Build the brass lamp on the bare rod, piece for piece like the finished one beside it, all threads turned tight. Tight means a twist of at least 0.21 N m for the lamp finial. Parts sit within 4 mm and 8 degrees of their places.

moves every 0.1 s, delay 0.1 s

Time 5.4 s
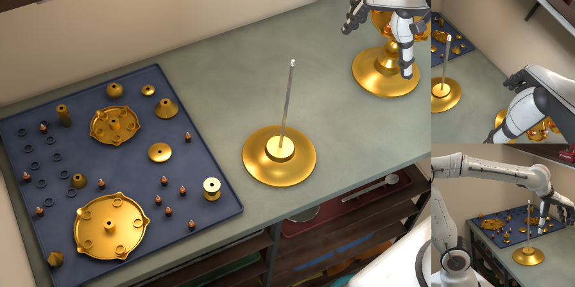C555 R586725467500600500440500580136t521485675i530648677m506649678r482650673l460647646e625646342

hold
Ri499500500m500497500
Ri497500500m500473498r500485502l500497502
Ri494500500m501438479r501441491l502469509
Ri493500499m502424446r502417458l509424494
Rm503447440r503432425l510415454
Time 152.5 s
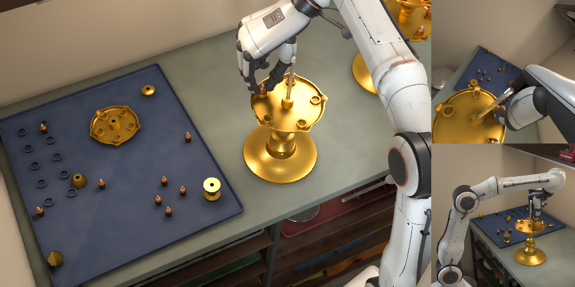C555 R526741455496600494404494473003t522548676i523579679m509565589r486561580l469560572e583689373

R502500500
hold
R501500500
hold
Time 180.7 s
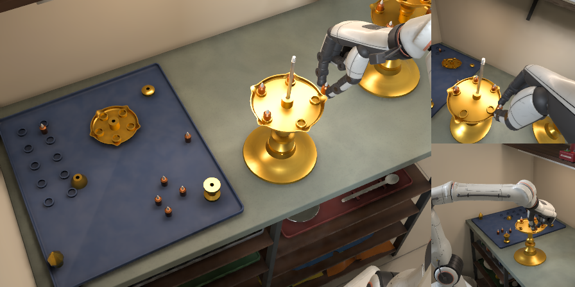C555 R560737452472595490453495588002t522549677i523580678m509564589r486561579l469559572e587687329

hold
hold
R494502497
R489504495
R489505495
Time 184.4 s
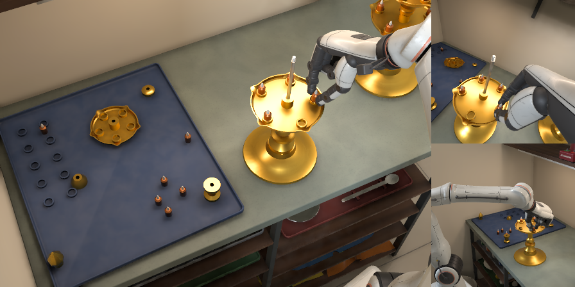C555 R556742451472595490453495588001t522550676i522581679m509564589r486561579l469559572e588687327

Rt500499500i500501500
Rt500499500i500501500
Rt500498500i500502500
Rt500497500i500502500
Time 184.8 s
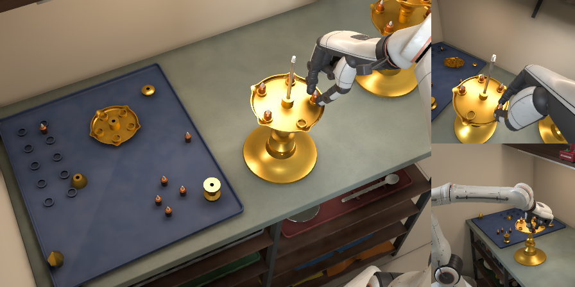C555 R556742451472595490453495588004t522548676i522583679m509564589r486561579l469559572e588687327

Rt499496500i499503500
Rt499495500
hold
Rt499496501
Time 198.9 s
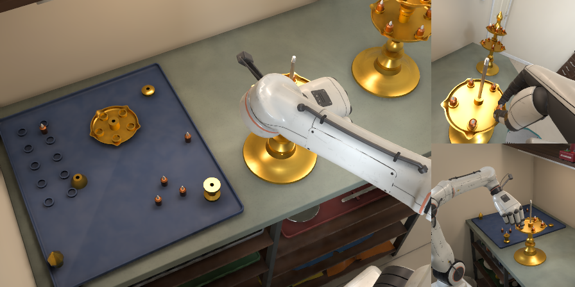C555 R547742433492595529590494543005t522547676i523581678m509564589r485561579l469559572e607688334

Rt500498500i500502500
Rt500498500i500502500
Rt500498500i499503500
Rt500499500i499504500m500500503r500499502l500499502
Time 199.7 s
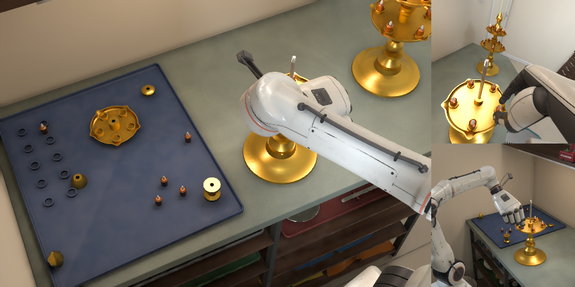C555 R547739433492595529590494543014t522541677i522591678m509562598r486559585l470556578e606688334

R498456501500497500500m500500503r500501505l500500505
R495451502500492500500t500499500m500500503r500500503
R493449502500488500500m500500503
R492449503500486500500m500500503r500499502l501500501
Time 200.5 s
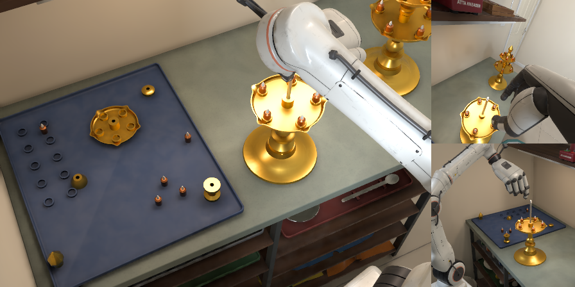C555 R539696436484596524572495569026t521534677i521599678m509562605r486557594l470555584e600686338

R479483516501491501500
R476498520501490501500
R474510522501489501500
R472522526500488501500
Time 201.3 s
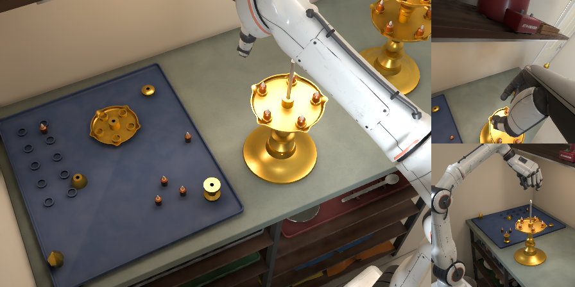C555 R517706454477596515546497589026t521534677i521599678m509562605r486557594l470555584e590685346

R473537526501486502500
R473538526501486502500
R474537525501486502500
R474537526501486502500
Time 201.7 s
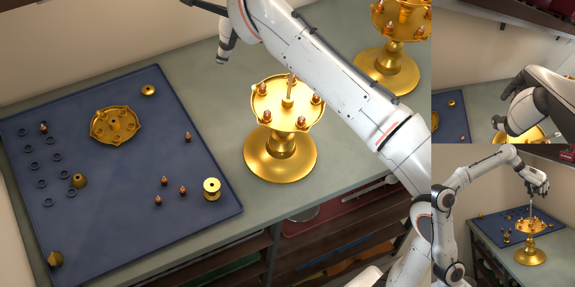C555 R505722465474596509525497597026t521534677i521599678m509562605r486557594l470555584e585685351

R473537527501486502500
R474537527501487502500
R474537526501487502500
R474537526501486502500
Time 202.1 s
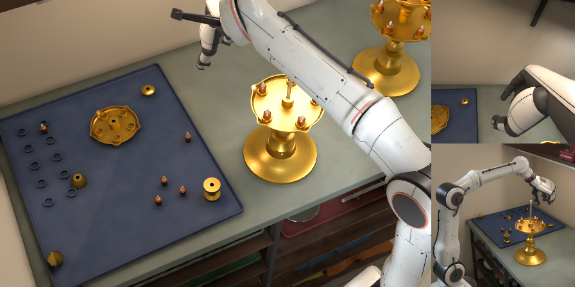C555 R493738477472596503504498600026t521534677i521599678m509562605r486557594l470555584e577687362

R474537526501486502500
R474537527501487502500
R474536526501487502500
R474537526500487501500
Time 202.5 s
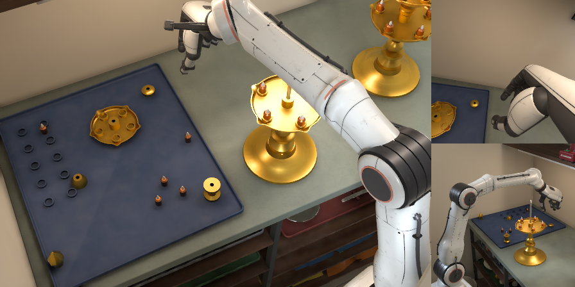C555 R481755488472596497482498598026t521534677i521599678m509562605r486557594l470555584e568693375

R474537525500487502500
R475537518501490502500
R478536510501494502500
R482530502501497502500
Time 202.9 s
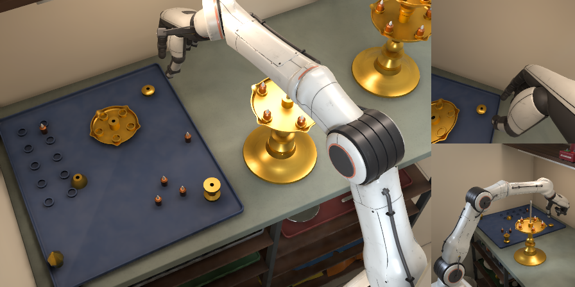C555 R469771497473596491465499594026t521534677i521599678m509562605r486557594l470555584e560701388

R488522499
R494511498
R499504498
hold
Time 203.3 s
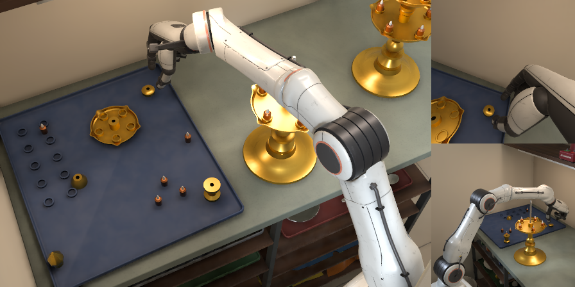C555 R464779497472596491463498593026t521534677i521599678m509562605r486557594l470555584e558703390

hold
R496505498
R491512495
R488518494
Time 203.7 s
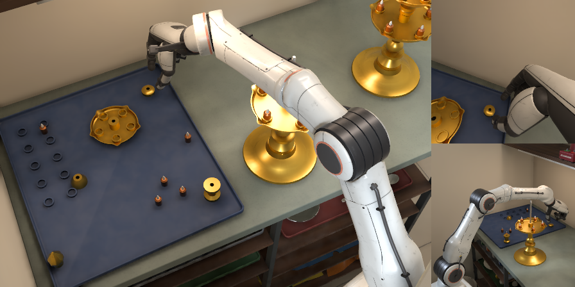C555 R463781496472596491464498593026t521534677i521599678m509562605r486557594l470555584e557703390

R489519494500501500500
R493518496
R497514497
R499507499
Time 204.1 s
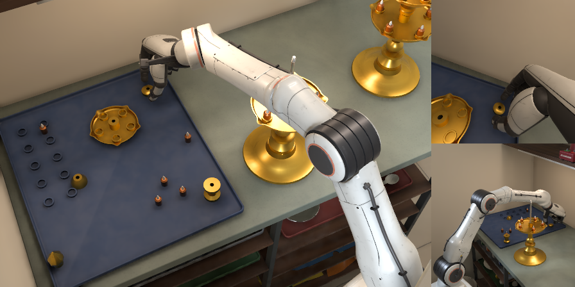C555 R459789494472596491464498593026t521534677i521599678m509562605r486557594l470555584e555705391

hold
R501500500
Rt500502500i500496500
Rt500505500i500494500
Ri500494500
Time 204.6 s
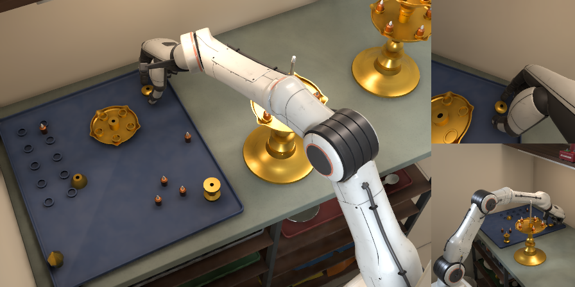C555 R459790494472596491464498593023t522535677i521596678m509562605r486557594l470555584e554705391

Rt500504500i500494500
Rt499504500i500494500
Rt499504500i500494500
Rt499505500i500498500
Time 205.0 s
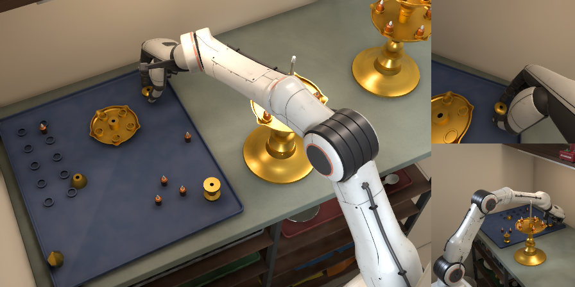C555 R459790494472596491464498593016t522539677i521590679m509562605r486557594l470555584e554705391

Rt500505499i501493498m500500499r500500499l500500499
Rt501511497i502487496m500499495r500500496l500500497
Rt501516495i503482494l501501496
Ri502484495m500500495r500500496l501501496
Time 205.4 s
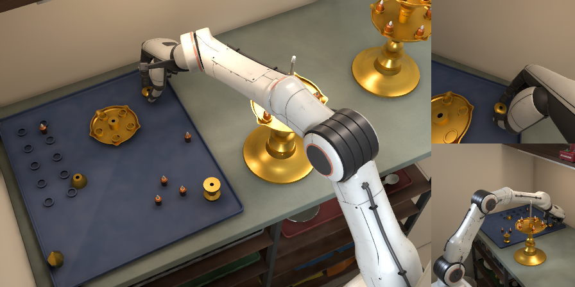C555 R459790494472596491464498593014t522539676i522588678m509561601r486557590l470556581e554705391

Rt501518495i502484495m500500495r500500496l501501496
Rt501517496r500500496
Rm500500496r500501496l500501497
Rm500500496r500501496l500501497
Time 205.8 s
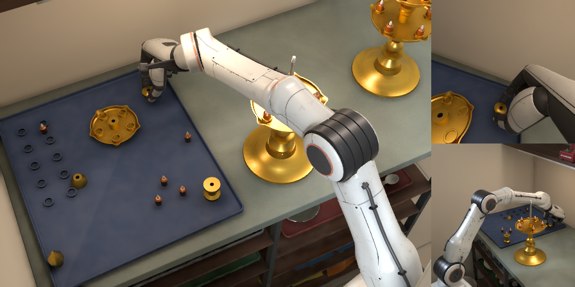C555 R459790494472596491464498593014t522540676i522588678m510562596r486558585l470557577e554705391

hold
Rm500500496r499501496l500501497
R501498500
R501488499m500501497r499501497l500501498
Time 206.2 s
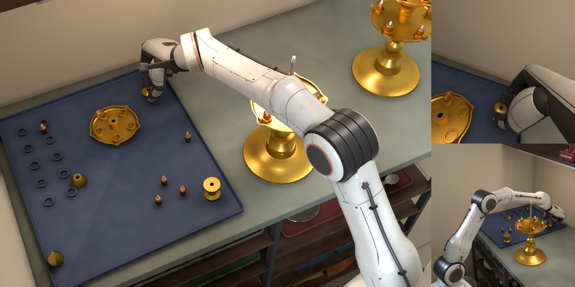C555 R459790494472596491464498593014t522540676i522588678m510562591r486559581l469559573e554705391

R502476499t501513497i502489497m499501498r500502498
R507464495501499500500t500511498i501491498m499502498l500501499
R513460491500498500500t500509498i501492498r500502499
R522458485500497500500t500511498i501490498
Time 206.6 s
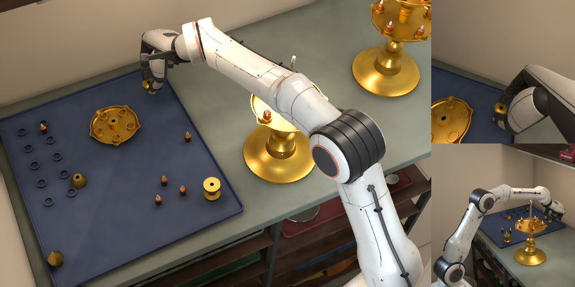C555 R463775491472596491463497593015t522540677i522589678m509564589r486561579l469560572e558701387

R528460481500496500500t501512497i502488497
R531461478500495500500t501514496i502486496
R532461478499495500500t501516496i502485495
R533462478499495499500t502517496i503483495
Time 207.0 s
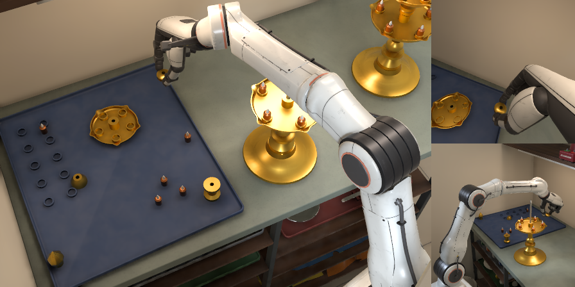C555 R476758482472595490457496590015t522540676i522588678m509564589r486561579l469560572e569692376

R533463479499495499500
R535463479499495499500
R537464480499495499500
R539464482499495499500
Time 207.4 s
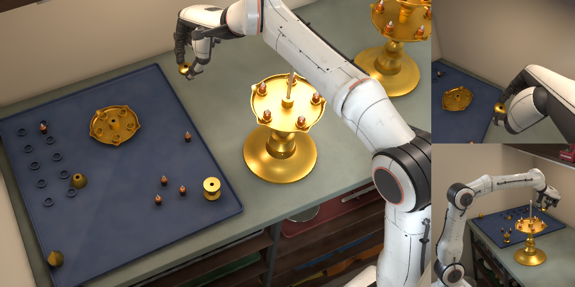C555 R489744474473596489452496588015t522540677i522588678m509564589r486561579l469560572e579688365

R540467484498495499500
R541469485498495499500
R543469486499495499500
R545470487499495500500
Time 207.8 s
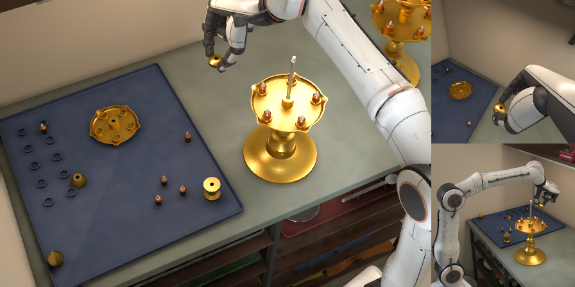C555 R507730468474596487446497584015t522540677i522588678m509564589r486561579l469560572e585686356

R546472488499495500500
R547474490499495499500
R547474491499495499500
R547475491499495499500
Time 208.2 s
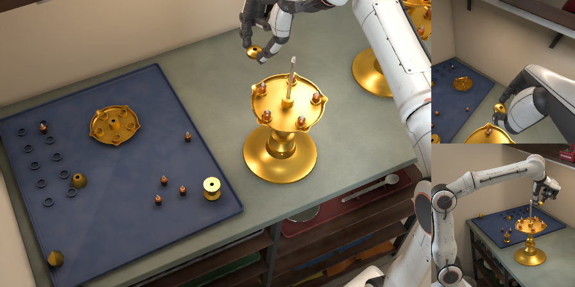C555 R530717462474595485440496580015t522540677i522588678m509564589r486561579l469560572e588685350

R547474490499495499500
R546475491499495498500
R544476492498495499500
R538479492498496499500
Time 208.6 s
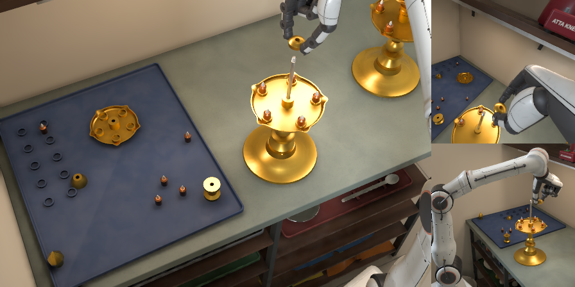C555 R549706458475595483435496576015t522540677i522588678m509564589r486561579l469560572e589685350

R528484493499497499500
R513490492
R501495491
R490499490499499499500
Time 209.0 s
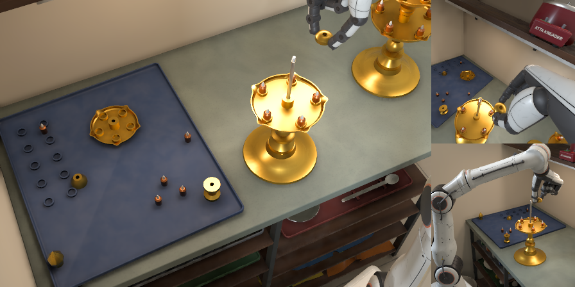C555 R554703455476596483434497575015t522540677i522588678m509564589r486561579l469560572e589685350

R484502491
R488502495
hold
Rt502514496i501486496
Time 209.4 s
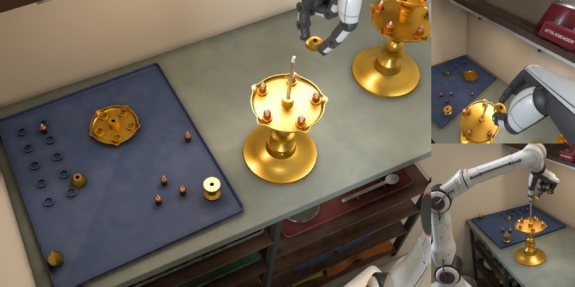C555 R550703453477596482433498574015t522540677i522588678m509564589r486561579l469560572e589685348

Rt502509498i501491498
R499499499t501508498i500493498
R491500496i501492498
R483501492
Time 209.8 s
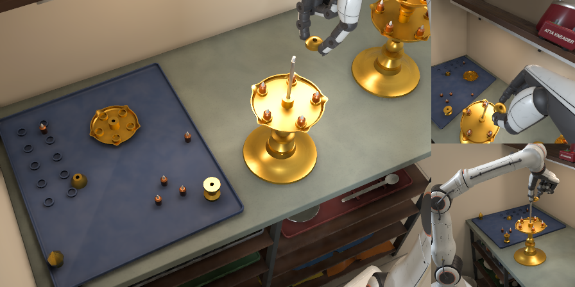C555 R548704452477596482433498574015t523540676i522589678m509564589r486561579l469560572e589685347

R481501491
R482500492t500509498i501490497
R488502494t501511498i502488497
R495503497t500508499i501492498
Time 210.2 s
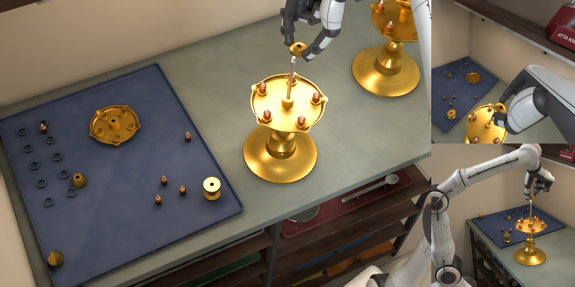C555 R541704449477596482433498574015t523540677i522589678m509564589r486561579l469560572e590685344

R499504499t500508498
R501504499
R501503500
hold
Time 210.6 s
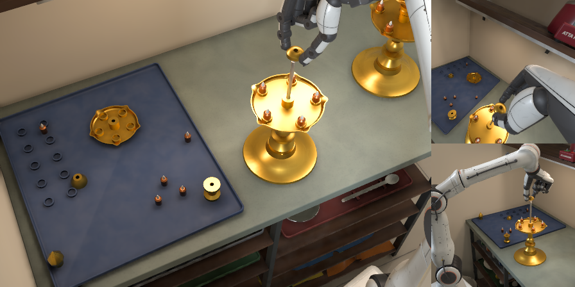C555 R540706448477596482433498574016t523540677i522589678m509564589r486561579l469560572e590685343

R501501501
R500501501
hold
R499500500
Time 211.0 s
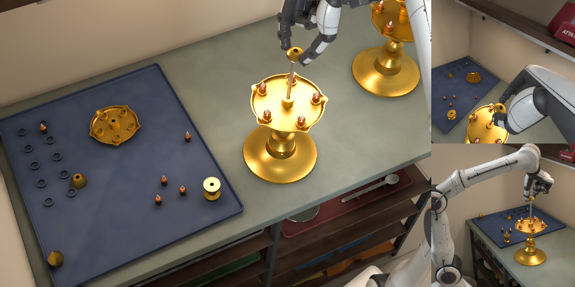C555 R540707449477596482433498574016t523540677i522589678m509564589r486561579l469560572e590685343

R499500499
R499501498
R501501498
hold
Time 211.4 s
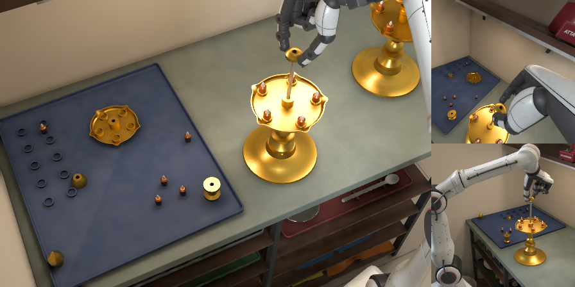C555 R540707448477596482433498574016t522540677i522589678m509564589r486561579l469560572e590685342

R501500500
R501501501
hold
hold
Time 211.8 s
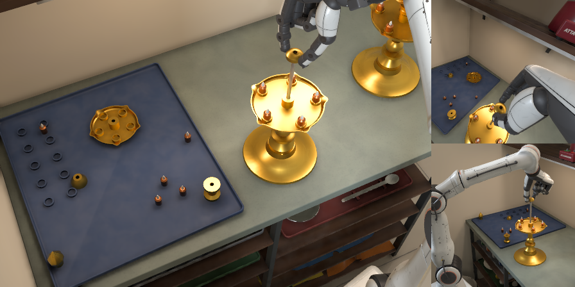C555 R540708449477596482433498574016t522540677i522589678m509564589r486561579l469560572e590685343

hold
hold
hold
R500500499
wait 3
R500507500
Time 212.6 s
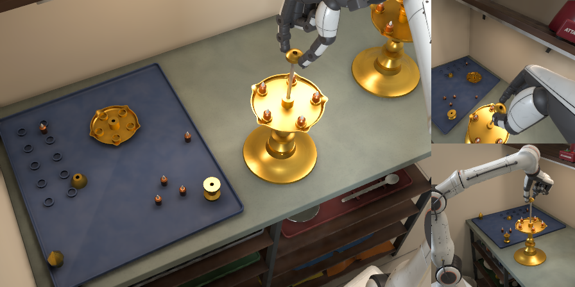C555 R540708449477596482433497574016t522540677i522589678m509564589r486561579l469560572e590685342

R500516500
R500525499
R501531499
R501536500
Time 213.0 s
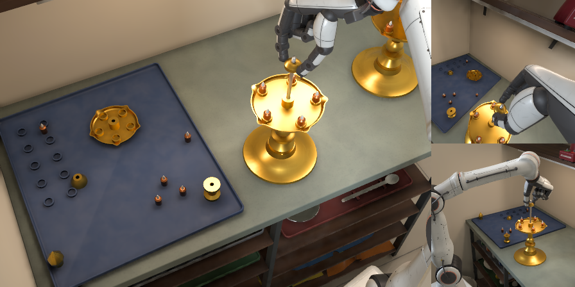C555 R540720449477596482433498574016t522540676i522589678m509564589r486561579l469560572e590685339

R501537500t499510498i501490497
R500534500t500512498i502489497
R500531500t500513497i502487496
R501523499t501515496i502486496
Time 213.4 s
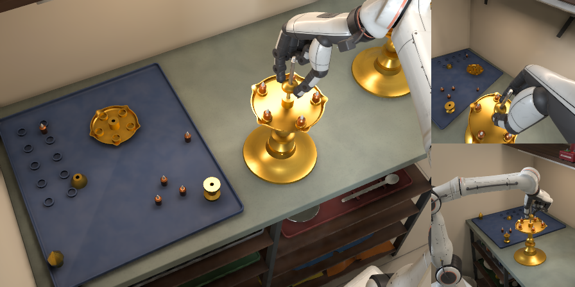C555 R540735449477595482433498574015t522540677i522588678m509564589r486561579l469560572e590686337

R501515499t501517495i502484495
R501507500
R500502500t501512497i502488497
Rt500513497i502486496
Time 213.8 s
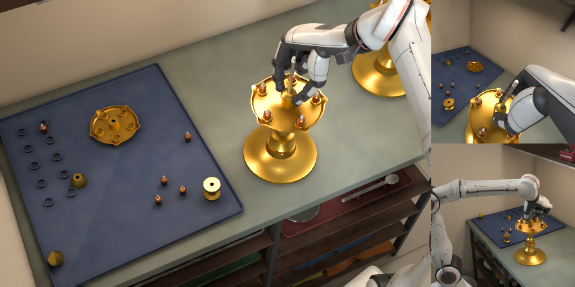C555 R540738449476596482433497574015t522540676i522589678m509564589r486561579l469560572e590686336

Rt501515497i503485496
Rt501512497i502488496
Rt500504499i500496499
Rt500499500i499501500
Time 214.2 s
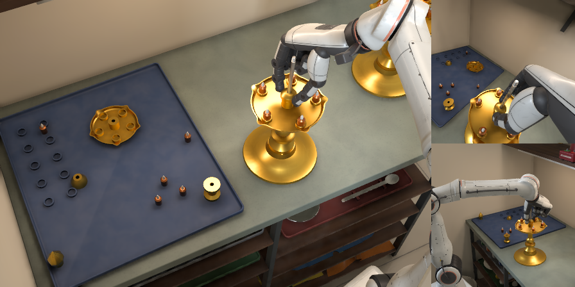C555 R540738449477596482433497574016t522540676i522589678m509564589r486561579l469560572e590686336

Rt500499500i500501500
Rt500498500i500502500
Rt500498500i500502500
Rt500495500i500506500m500499502r500499502l500499502
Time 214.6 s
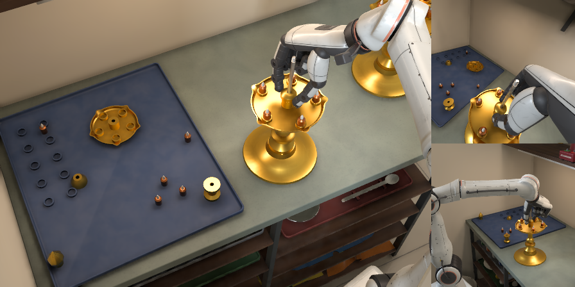C555 R540738449477596482433498574019t522537677i522592678m509564589r486561579l469560572e590686336

Rt500497500m500500503l500500504
Rt499500500m500498509r500497508l501498505
Rm500499506r500498506l502497508
R501498500t500499500i500502500m500499509r500496506l501498505
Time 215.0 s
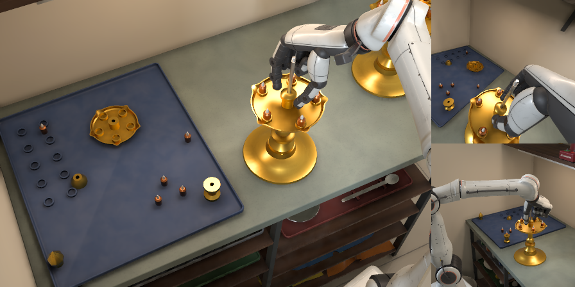C555 R540738449477596482433498574023t521536677i522597678m509562596r486558586l469557578e590686336

R504490502t500497500i499503500m500500508r500498505
R507480505m500500507l500500502
R507468507r500500503l500500502
R505460507m500500502r500501502
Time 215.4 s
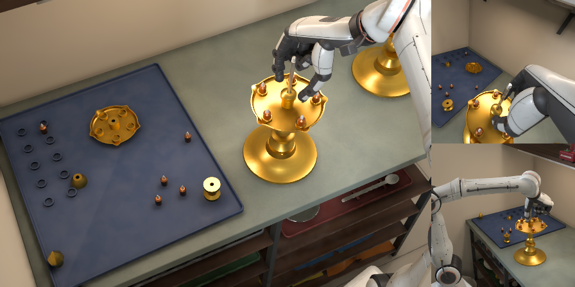C555 R542730451477596482433497574027t521533677i521601679m509562604r486556591l469557582e590686338

R497458503499503500500r500501502l501499502
R487459498499507500500r500501502
R477459492500510500500
R470461488501511500500
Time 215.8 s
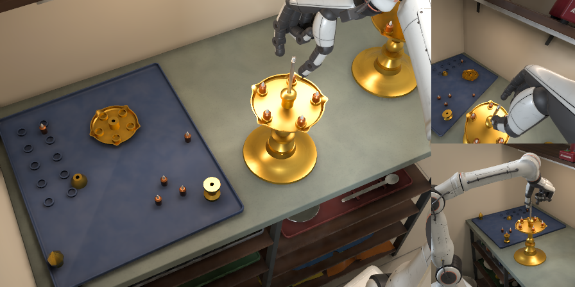C555 R537712450475596484440498580027t521533676i521601679m509561605r486557594l470556584e590685340

R467462486501511500500
R466462485500511501500
R466464485500511501500
R465469485500511501500
